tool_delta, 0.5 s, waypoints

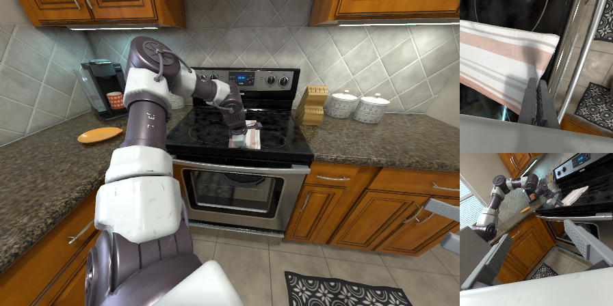R 335 228 137, -72 7 69, 68 25 69, 104. L 67 406 634, 23 88 41, -12 44 -89, 5. Camera 1332, 0 57 82, 100 0 0

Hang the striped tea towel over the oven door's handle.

R500500500 L505492470500500500495
